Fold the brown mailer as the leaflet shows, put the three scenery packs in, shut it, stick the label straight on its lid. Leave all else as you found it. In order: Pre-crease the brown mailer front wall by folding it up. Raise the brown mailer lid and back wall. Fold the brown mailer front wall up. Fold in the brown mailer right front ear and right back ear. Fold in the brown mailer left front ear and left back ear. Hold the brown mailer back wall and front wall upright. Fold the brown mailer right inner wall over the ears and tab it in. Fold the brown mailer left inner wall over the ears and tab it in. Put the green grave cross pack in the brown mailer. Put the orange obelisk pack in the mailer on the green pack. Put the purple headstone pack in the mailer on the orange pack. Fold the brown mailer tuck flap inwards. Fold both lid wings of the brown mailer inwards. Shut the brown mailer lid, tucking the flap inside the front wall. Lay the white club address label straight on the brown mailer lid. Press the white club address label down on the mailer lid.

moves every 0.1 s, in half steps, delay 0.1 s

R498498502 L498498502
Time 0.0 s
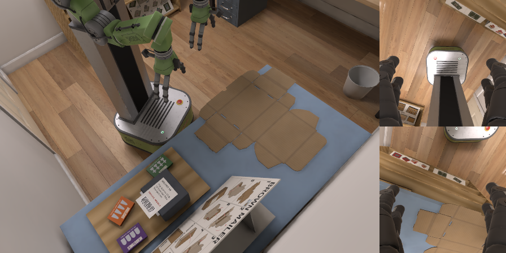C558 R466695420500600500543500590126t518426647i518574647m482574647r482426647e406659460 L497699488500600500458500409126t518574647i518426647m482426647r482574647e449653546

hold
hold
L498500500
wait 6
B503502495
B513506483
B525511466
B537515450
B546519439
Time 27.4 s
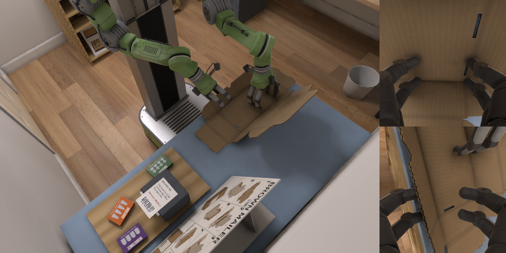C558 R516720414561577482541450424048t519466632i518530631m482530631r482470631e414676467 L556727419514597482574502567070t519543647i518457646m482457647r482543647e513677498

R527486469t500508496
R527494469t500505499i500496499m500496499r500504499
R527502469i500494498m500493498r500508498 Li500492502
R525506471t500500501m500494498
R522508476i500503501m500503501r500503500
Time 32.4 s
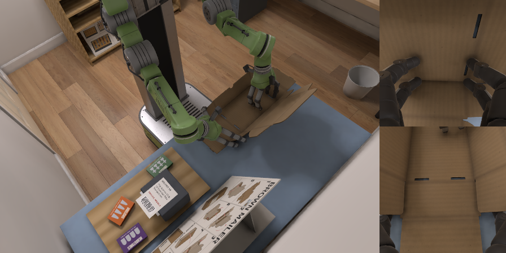C558 R513726388549575544568499426126t519399627i518603628m482584641r482415640e445666426 L556727419513597482574503568070t518543646i518458646m482457647r482543647e513677498

R502496500493500509500m500489506r500512507
R502494500493500507500t500501501i500498501m500499500r500503501 Li500488501
R502494500493500507500t500509506i500487509m500487504r500515505
R502494502493500507500t500517511i500474516m500471507r500530507
R502494500493500507500t500522512i500465518m500459506r500542506 Li500488502
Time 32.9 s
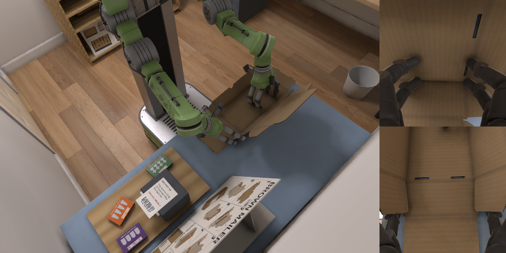C558 R513725388544581539567499426126t519408633i518594634m482567648r482433648e445666429 L556727419513597482574502568070t518543646i518457646m482457647r482543647e513677498

R502496502493500509500t500517508i500469514m500466503r500535503 Lt499501501
R503498504493500509500t500524510i500462508m500467498r500534498 Li500487502
R505498503493498507500t500525510i500465505m500475495r500526495
R505500503493500507500t500536508i500457501m500471487r500528487
R507500503493500507500t500535501i500465497m500479488r500521488
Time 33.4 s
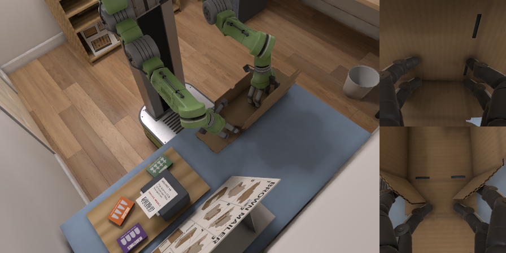C558 R513724389538586534568499426086t518443649i518544650m482517646r482483646e446665431 L556727419513597482574502568070t518543647i518457647m482457647r482543647e513677498

R507500505493500507500t500524497i500480495m500492494r500508494 Lt499502500i500487501
R507500503493500507500t500505497i500501497m500527507r500473507
R507500503493500509500t500492499i500514500m500535509r500465509
R509500505493500509500t500488500i500518501m500533506r500467506
R516500511493500509500t500489500i500517501m500520501r500480501
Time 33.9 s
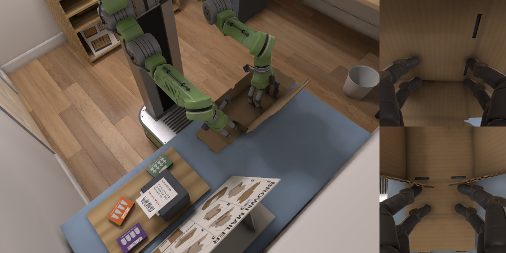C558 R514724390531591528568499426063t518457647i518536647m482537648r482463648e447665432 L556727419513597482574502568070t518543647i518457646m482457647r482543647e513677498

R524502520492500510500t500492500i500513500m500512499r500488499
R531502525490500512500t500494500i500510500m500508499r500492499
R533502529488500512500t500495500i500508499m500506499r500494499
R536502530486500515500i500506500m500505500r500495500
R538502530486500515500t500497500i500505500m500504500r500496500 Lt500502500
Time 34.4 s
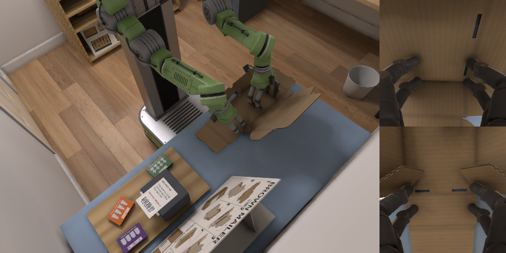C558 R521724396521596519568499426086t518448647i518550647m482551647r482449647e451664436 L556727419513597482574502568070t518543647i518457646m482457647r482543647e513677498

R536502530488500514500
R531498527488500512500i500503500m500502500r500498500
R519474515493500507500t500498500i500503500m500502500r500498500 Li500487501
R505448503t500496500i500505500m500504500r500496500 L497526505t499503500
R495432497t500495500i500506500m500505500r500495500 L497520507504498497500
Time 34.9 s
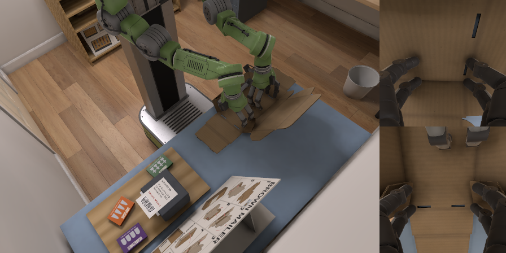C558 R526719401513599511568499427092t518445647i518554647m482555647r482445647e456661438 L556727419513598482574502567070t519542646i518456646m482457647r482543647e513677498

R496432499502494498500t500505500i500499500m500498500r500502500 L499512508504498499500
R501452504497462492500t500512499i500491499m500491499r500509499 L502496510504498499500
R506474511492428487500t500514499m500490499r500511499 L507476515t500505501i500488501
R507488517487410486500t500509500i500490500m500489500r500511500 L519440527504500499500i500495500
R509490519485406484500i500489500m500488500r500513500 L530414542507496503500t501500500i500508500
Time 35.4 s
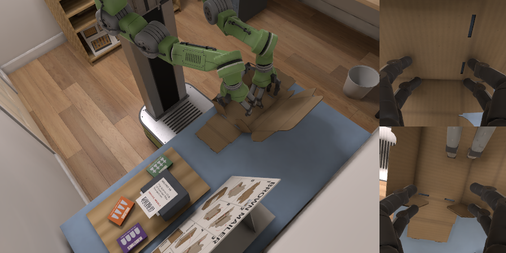C558 R527708402516598513592490461074t518457646i518547647m482547646r482453646e455659439 L558722422512598485573501568085t518546647i518445648m482457647r482543647e514676499

R509490519483406485500i500488500m500488500r500513500e502506502 L533422551504480511500t501497500i500511499e524474498
R509492517483406485500t500503500i500488500m500488500r500512500 L532448555500462520500i500511499
R511494514483406485500t500506500i500488500m500488500r500512500 L532470555495444527500t500498500
R511502514485408484500t500511500i500489500m500490500r500505500 L528486554495432531500
R518518521489424482500t500512500i500495500m500495500r500505500 L525498552496426533500
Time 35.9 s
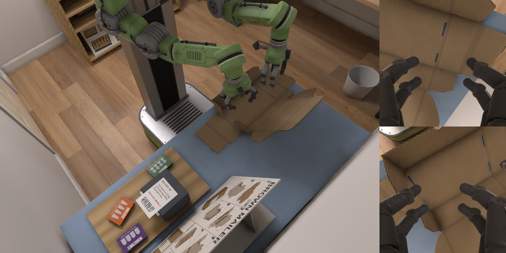C558 R530707406519597513587477544050t518464647i518530647m482530647r482470647e455662440 L566709436499599485542514590071t519543647i518457647m482457647r482543647e519670502

R523538528495444483500t500501500 L525504550498426533500
R523570526500470486500t500510497i500483495m500483495r500519495 L527516548502426532500
R518592519503490491500t500503500i500498500m500498500r500502500 L530528543506426532500
R508580511t500507499i500492499m500493499r500506499 L533542537509426531500
R503548504t500500501i500507502m500507502r500493502 L536548532511426529500
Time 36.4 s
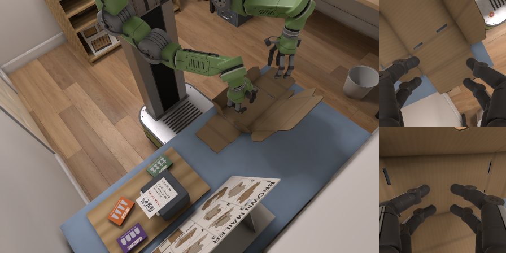C558 R535724412524595518569470565032t518474646i518521646m482521645r482479645e455670441 L573715447482596480472514595070t519543647i518457647m482457647r482543647e524666507

R498526500e498504500 L536552530511428529500e535504502
R498520500i500505501 L531550529511432529500
R496522503 L520532519509456517500
R498528502t500497502 L507512507505484505500
R497528505
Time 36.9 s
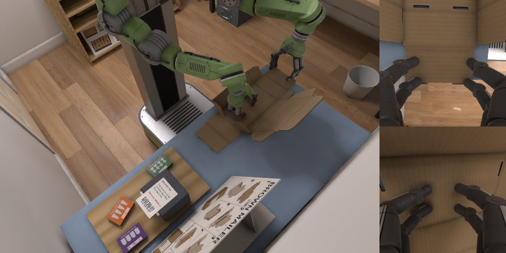C558 R536727411524595517569470566031t519478644i518526647m482526646r482476646e455670441 L579724453473594478431498573070t519543647i518457647m482457647r482543647e530666507

R499528504t500494503r500497501
R499526506t500492504
Rt499490505r500495502
Rt499489505r500494502
Rt499488505r500494502
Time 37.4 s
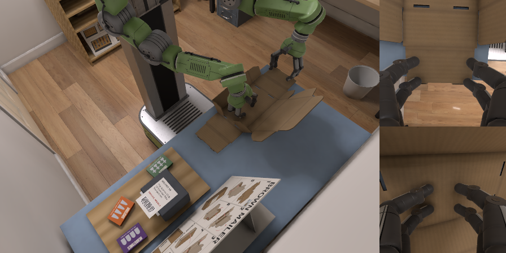C558 R535727411524596517570471566030t519479645i518526647m482526646r482477646e456670441 L579724453473594478432498573070t519543647i518457647m482457647r482543647e530666507

Rt499487505r500493502 L504502497
Rt499487505
Rt499486505r500493502
Rt498485504
hold
Rt498484504r500494501
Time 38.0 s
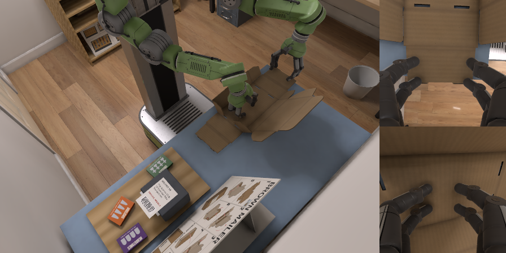C558 R536726411524596517570471566033t519477646i518526647m482526646r482474647e456670441 L579725453474594478432498573070t519543647i518457647m482457647r482543647e531666507

Rr500494501 Lt500503500i500497500m500497500r500503500
Rt498484504r500494501 Lt500519500i500482500m500481500r500519500
Rt498483504 L502502498t500539493i500462494m500461494r500539494
Rr500494501 Lt500549484i500449484m500449484r500551484
Rt498483504 Lt500539482i500460484m500459483r500540483
Rt498483504 Lt500522487i500474486m500475486r500525486
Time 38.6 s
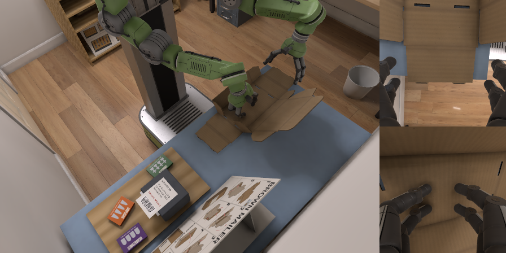C558 R536726411524596517570471566033t519476646i518526647m482526646r482474647e456670441 L580725453474594478432498573126t519592635i518409636m482408636r482592636e531666507

Lt500509493
Rt498483504 Lt500503496
Lt500501498r500501499
Lt500500499
Rr500495501 L499504492493500507500m500500499
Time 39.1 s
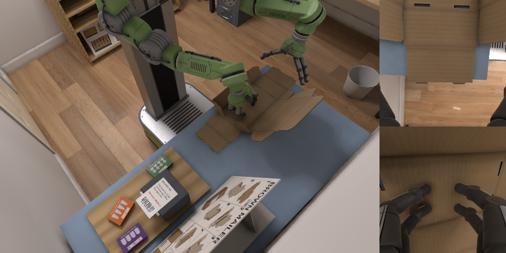C558 R536726411524596517570471565033t519476646i518526647m482526646r482473647e456670441 L579725453474594478432498573126t519601628i518397629m482398629r482602629e531666507

L493508485482500515500
L490512477477500522500
Rt498482503 L490512475476500525500
Rr500496500 L483512473474500525500
L472512468476498525500
